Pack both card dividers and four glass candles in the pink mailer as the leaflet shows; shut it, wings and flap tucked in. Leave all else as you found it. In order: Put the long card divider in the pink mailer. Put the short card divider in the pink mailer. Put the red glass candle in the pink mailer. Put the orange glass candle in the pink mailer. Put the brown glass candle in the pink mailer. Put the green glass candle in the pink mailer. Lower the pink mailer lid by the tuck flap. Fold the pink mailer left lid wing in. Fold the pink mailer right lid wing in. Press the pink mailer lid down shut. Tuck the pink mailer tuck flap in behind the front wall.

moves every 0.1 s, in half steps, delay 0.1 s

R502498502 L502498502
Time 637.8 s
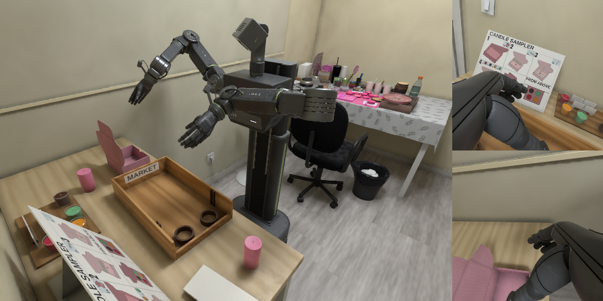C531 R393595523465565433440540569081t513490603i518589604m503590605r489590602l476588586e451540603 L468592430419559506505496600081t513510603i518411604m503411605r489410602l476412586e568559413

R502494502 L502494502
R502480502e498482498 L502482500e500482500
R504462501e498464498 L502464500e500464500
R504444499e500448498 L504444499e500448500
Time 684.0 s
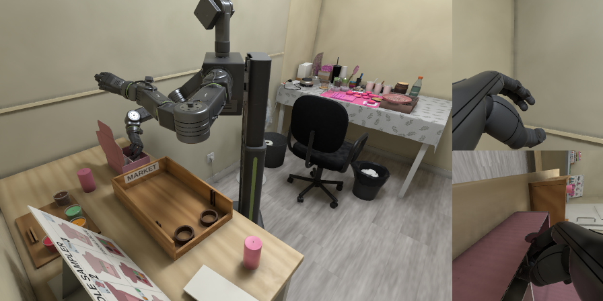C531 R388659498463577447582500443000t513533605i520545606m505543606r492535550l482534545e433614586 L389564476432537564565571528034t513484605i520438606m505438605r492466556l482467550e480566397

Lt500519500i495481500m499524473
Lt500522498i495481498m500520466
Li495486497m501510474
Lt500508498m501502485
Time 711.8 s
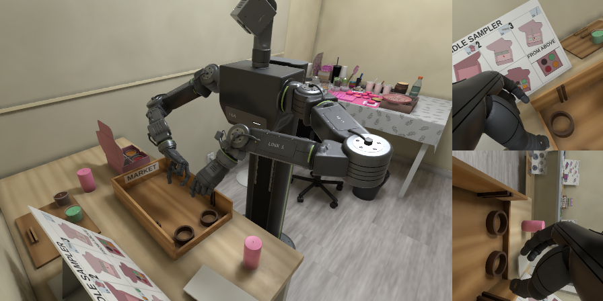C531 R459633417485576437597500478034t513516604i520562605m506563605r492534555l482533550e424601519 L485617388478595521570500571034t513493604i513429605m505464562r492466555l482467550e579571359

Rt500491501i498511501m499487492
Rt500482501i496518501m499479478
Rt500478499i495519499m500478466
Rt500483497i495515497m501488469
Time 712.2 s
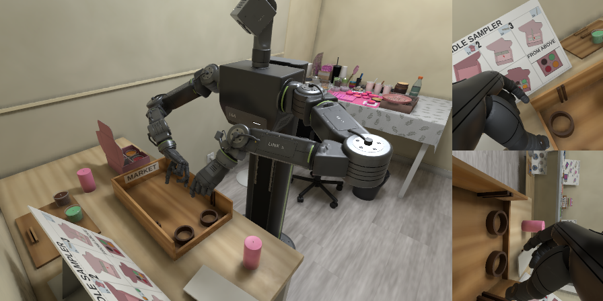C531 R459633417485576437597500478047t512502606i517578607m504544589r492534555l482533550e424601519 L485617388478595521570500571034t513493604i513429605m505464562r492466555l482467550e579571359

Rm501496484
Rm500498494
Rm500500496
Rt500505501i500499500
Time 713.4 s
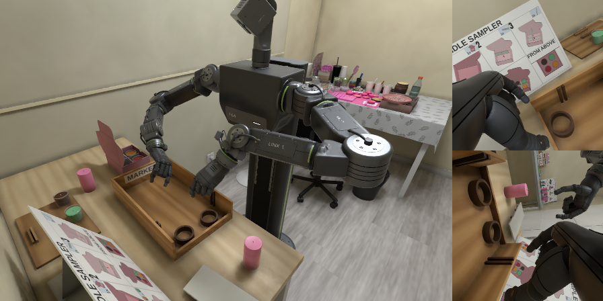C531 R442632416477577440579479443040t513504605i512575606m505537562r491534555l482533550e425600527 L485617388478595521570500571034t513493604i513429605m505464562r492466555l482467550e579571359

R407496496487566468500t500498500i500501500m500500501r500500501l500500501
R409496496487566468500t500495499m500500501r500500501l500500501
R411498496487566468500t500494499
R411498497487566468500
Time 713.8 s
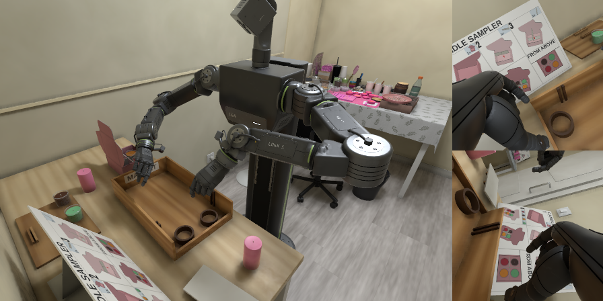C531 R427631415471578444549462422040t513504605i512575606m505537562r492534555l482533550e428602531 L485617388478595521570500571034t513493604i513429605m505464562r492466555l482467550e579571359

R409502498487566468500
R410502500486568466500
R408504500488568466500
R410506502489568468500
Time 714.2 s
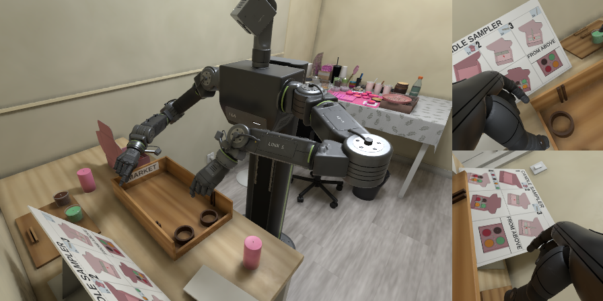C531 R412631415467580450512450414041t513503604i512576606m505537562r492534555l482533550e436613530 L485617388478595521570500571034t513493604i513429605m505464562r492466555l482467550e579571359

R410508502489568468500
R413510503487568468500
R413510503487568468500
R415512505487568468500
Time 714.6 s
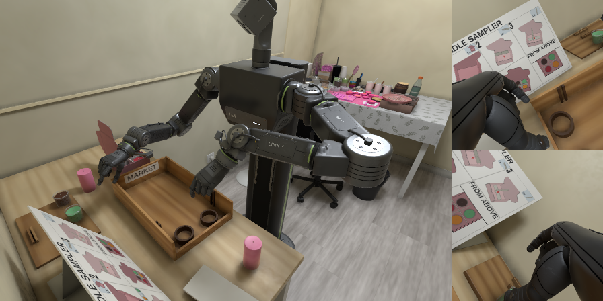C531 R398633415465583456471446421041t513503604i512576606m505537562r492534555l482533550e446625521 L485617388478595521570500571034t513493604i513429605m505464562r492466555l482467550e579571359

R415512505486568466500
R417514506488568466500
R419514506488568466500
R420516508488568466500
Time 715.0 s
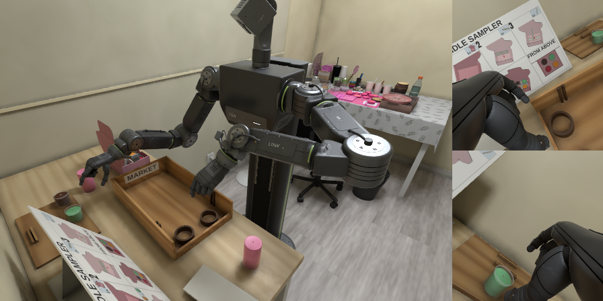C531 R385635416466586462440449439041t513503604i512576606m505537562r492534555l482533550e454632506 L485617388478595521570500571034t513493604i513429605m505464562r492466555l482467550e579571359

R422516507487568468500e498488408
R422516509486566466500e475474426
R421516512487566468500e463464435
R422516516488566466500e453456439
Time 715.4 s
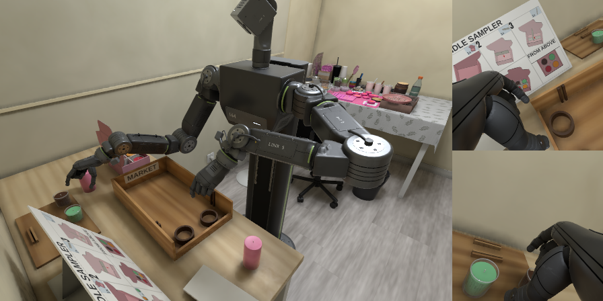C531 R371638418471590467411462474041t513503604i512576606m505537562r492534555l482533550e455631492 L485617387478595521570500571034t513493604i513429605m505464562r492466555l482467550e579571359

R422516518488566466500e453448435
R422516518488566466500e449440436
R424516519486566466500e446430434
R425516521486566466500
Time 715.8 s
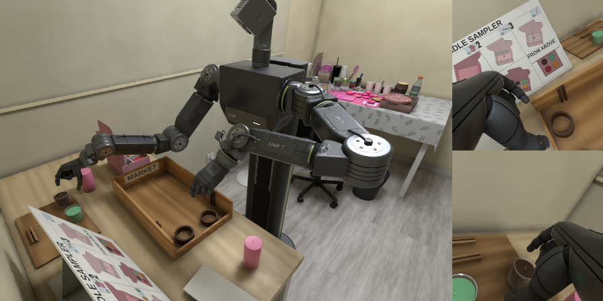C531 R358642420478593470403480510041t513503604i512576606m505537562r492534555l482533550e447624482 L485617388478595521570500571034t513493604i513429605m505464562r492466555l482467550e579571359

R433514521487560470500
R447510518490550474500
R466506514494534483500
R483500508498520490500
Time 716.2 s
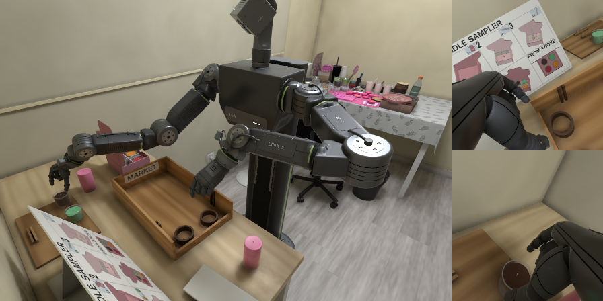C531 R348645423483594469408496538041t513503604i512576606m505537562r492534555l482533550e439612473 L485617387478595521570500571034t513493604i513429605m505464562r492466555l482467550e579570359

hold
hold
hold
hold
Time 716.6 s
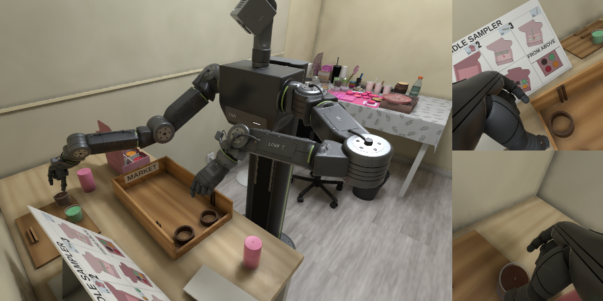C531 R346645424485594470411500546041t513503604i512576606m505537562r492534555l482533550e436607471 L485617388478595521570500571034t513493604i513429605m505464562r492466555l482467550e579570359

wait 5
R503522503498500500500
R501546506
R501558506
R501554506
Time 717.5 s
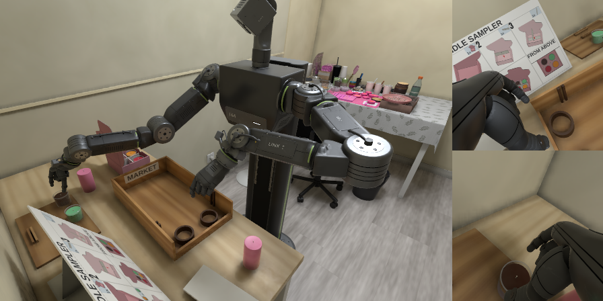C531 R346648424484594470411500546041t513503604i512576606m505537562r492534555l482533550e436607471 L485617388478595521570500571034t513493604i513429605m505464562r492466555l482467550e579570359

R501536504
hold
hold
hold
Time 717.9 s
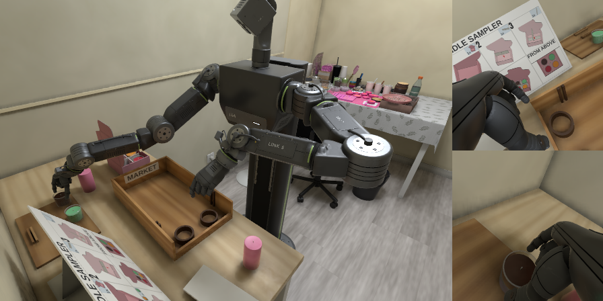C531 R345655425484594469411500546041t513503604i512576606m505537562r492534555l482533550e436607471 L485617388478595521570500571034t513493604i513429605m505464562r492466555l482467550e579570359

hold
Rt500504500i500499499
R502500502t500506500i500497499
Rt500506500i500496500
R502500502t500505500i500494500
R502500502t500504500i500494500
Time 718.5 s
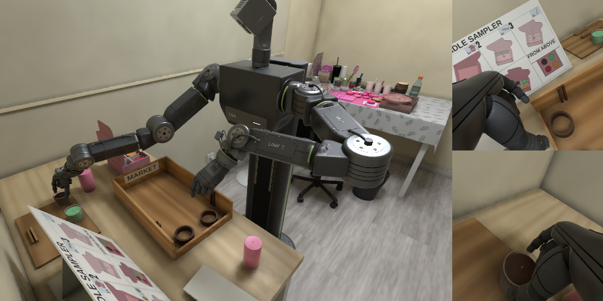C531 R345655425484594469411500546035t513507604i512573605m505537562r492534555l482533550e436607471 L485617388478595521570500571034t513493604i513429605m505464562r492466555l482467550e579570359

R502502502t500499500i500495500
Rt500504500i500495500
R503500503t500511499i501490499m500500498r500500498l500500498
R505484503t501517498i502486498m500500497l501500498
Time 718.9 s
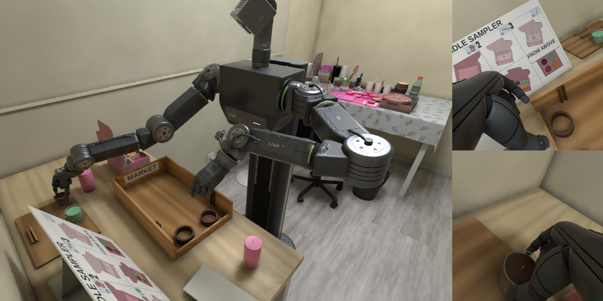C531 R345656424484594469411500546033t513508604i512569605m505537562r492534555l482533550e436606470 L485617388478595521570500571034t513493604i513429605m505464562r492466555l482467550e579570359

R505466503498498500500r500500497l501500498
R513442501494494501500t501517498i501484498m500500497l501500498
R528428504486488501500r500500498
R555428506472476502500m500500497r500500498l500500498
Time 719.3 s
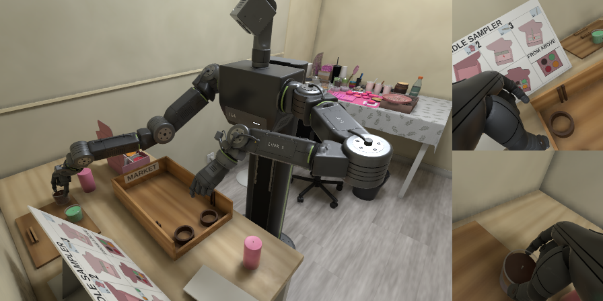C531 R346652424484594468411501545030t513510604i513568605m505537559r492534552l483533548e437608471 L485617387478595522570500571034t513493604i513429605m505464562r492466555l482467550e579570359

R583432512460464505500e559594571
R605436519450456507500m500500497r500500498l500500498e563598599
R622434524446452508500e568590612
R634430531449450509500m500500498r500500498l500501498
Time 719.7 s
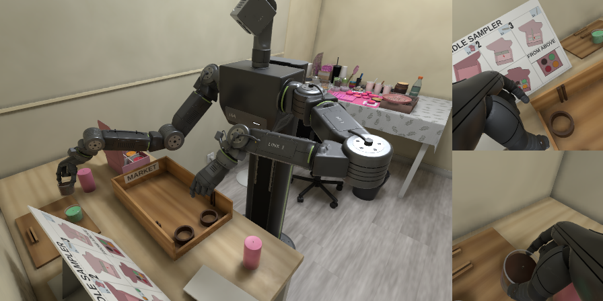C531 R356641425489586450405505530030t512510604i512568605m505537556r492534550l482533545e445622481 L485617387478595522570500571034t513493604i513429605m505464562r492466555l482467550e579571359

R642428538453452511500
R642428550459456511500m500501499r500501499
R641428562465460510500
R635432578476468510500e568528612
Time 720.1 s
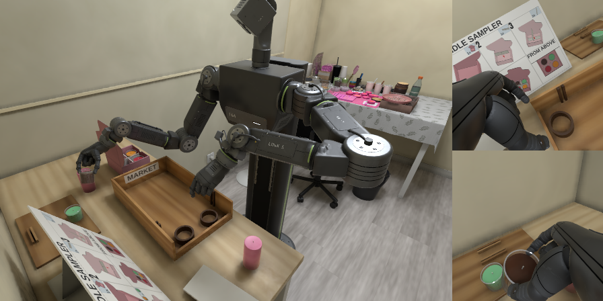C531 R378629430500569428400504504030t512510604i512568605m505537554r492534548l482534544e458634498 L485617388478595522570500571034t513493604i513429605m505464562r492466555l482467550e579570359

R627438592484474510500m500500499r500501499l500501499e554510638
R613450612495480507500e544488666
R596466626503484505500e543470673
R564490637513490505500e539450674
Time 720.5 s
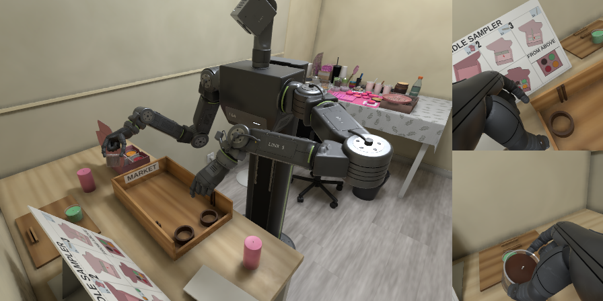C531 R398619443507562421401498490031t512510604i512568605m505538553r492535547l482535543e468637518 L485617388478595522570500571034t513493604i513429605m505464562r492466555l482467550e579571359

R530514641524498505500r499501499e538444651
R486542630533504503500
R450564616544510502500
R422582591553518500500
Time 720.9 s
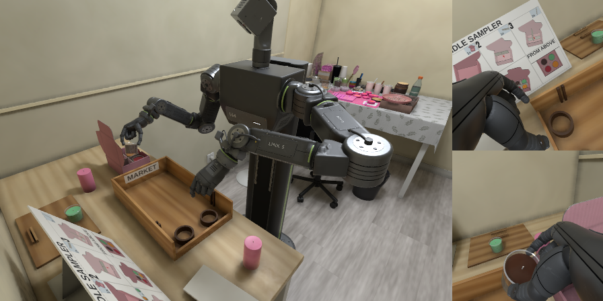C531 R405621465507570429401496487031t512510604i512568605m505538552r491536547l482535543e475629543 L485617388478595522570500571034t513493604i513429605m505464562r492466555l482467550e579571359

R408590572559522499500e433456531
R411582549557524497500e415450525
R424566534551522499500e411442524
R450542522535516500500e434456515
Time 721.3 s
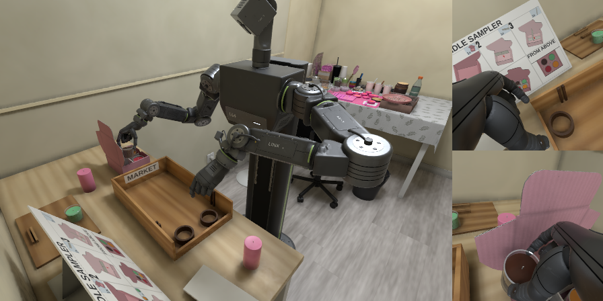C531 R392635478502587451400500496031t512510604i512568605m505538552r491536547l482535543e467623549 L485617388478595521570500571034t513493604i513429605m505464562r492466555l482467550e579571359

hold
hold
hold
hold
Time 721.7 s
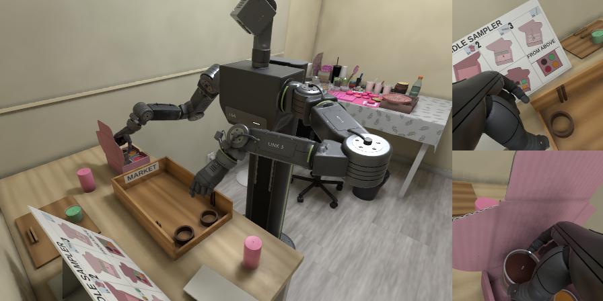C531 R386641481499594465400500503031t512510604i512568605m505538552r491536547l482535543e459618551 L485617388478595521570500571034t513493604i513429605m505464562r492466555l482467550e579571359

hold
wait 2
R502500500
hold
hold
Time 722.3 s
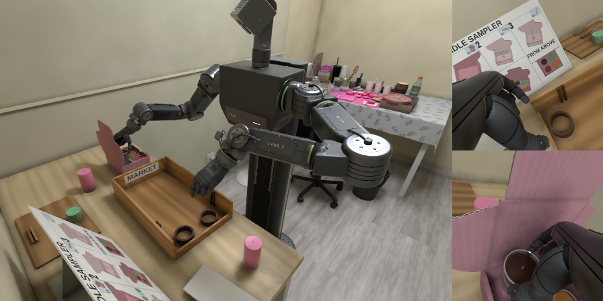C531 R386641481499594465400500503031t512510604i512568605m505538552r491536547l482535543e459617551 L485617388478595521570500571034t513493604i513429605m505464562r492466555l482467550e579571359

hold
R500516500
R500534500
R500552500
R502560502
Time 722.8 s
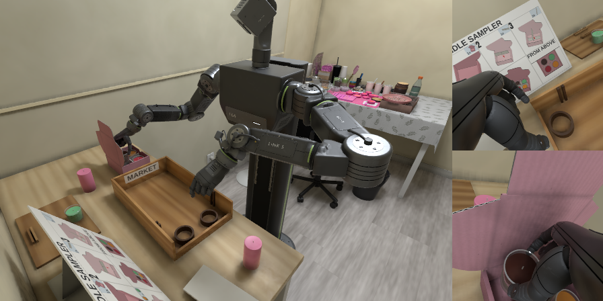C531 R385643481499594465400500503031t512510604i512568605m505538552r491536547l482535543e460618551 L485617388478595521570500571034t513493604i513429605m505464562r492466555l482467550e579571359

R502560502
R502554502
R502544500
R502534502
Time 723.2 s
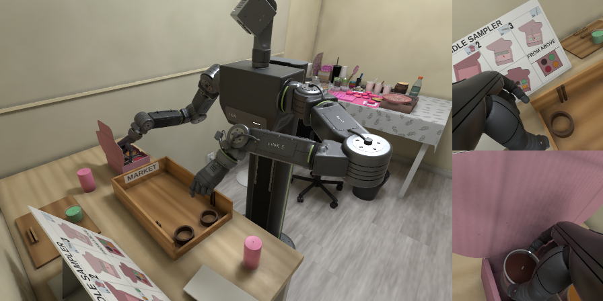C531 R385653481499594465400500503031t512510604i512568605m505538552r491536547l482535543e463621549 L485617388478595521570500571034t513493604i513429605m505464562r492466555l482467550e579571359

R502522502
hold
hold
hold
